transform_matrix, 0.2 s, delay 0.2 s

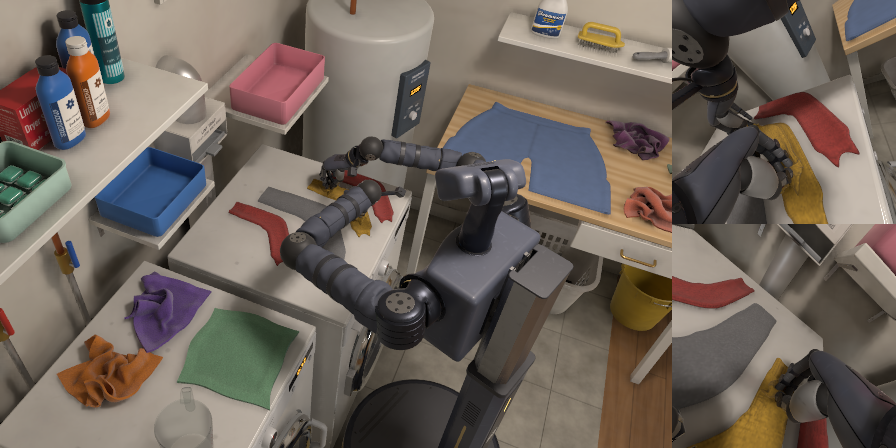R 660 -211 879, 7 2 -100, 94 33 7, 0, tips 16 44 122, 21 57 125, 4 55 124, -12 51 122, -28 54 109. L 506 -182 879, 2 -2 -100, -79 62 -3, 0, tips 16 -44 122, 21 -58 125, 4 -56 124, -12 -53 122, -28 -55 109. Base. Camera -315 944 2224, 44 -55 -71, -74 -67 6
right matrix: -0.335 0.940 0.066 0.660 0.942 0.334 0.024 -0.211 0.001 0.070 -0.998 0.879; gripper: 0.000; thumb: 0.016 0.044 0.122; index: 0.021 0.057 0.125; middle: 0.004 0.055 0.124; ring: -0.012 0.051 0.122; little: -0.028 0.054 0.109
left matrix: -0.615 -0.788 0.024 0.506 -0.788 0.615 -0.020 -0.182 0.001 -0.031 -1.000 0.879; gripper: 0.000; thumb: 0.016 -0.044 0.122; index: 0.021 -0.058 0.125; middle: 0.004 -0.056 0.124; ring: -0.012 -0.053 0.122; little: -0.028 -0.055 0.109
base: 0.000 0.000 0.000

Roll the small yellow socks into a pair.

right matrix: -0.335 0.942 0.034 0.655 0.942 0.335 0.016 -0.210 0.004 0.037 -0.999 0.870; thumb: 0.017 0.054 0.118; index: 0.021 0.049 0.122; middle: 0.004 0.053 0.123; ring: -0.012 0.052 0.122
left matrix: -0.616 -0.788 0.023 0.500 -0.788 0.615 -0.020 -0.180 0.002 -0.031 -1.000 0.871; thumb: 0.017 -0.054 0.118; index: 0.020 -0.049 0.122; middle: 0.004 -0.055 0.124; ring: -0.012 -0.054 0.122
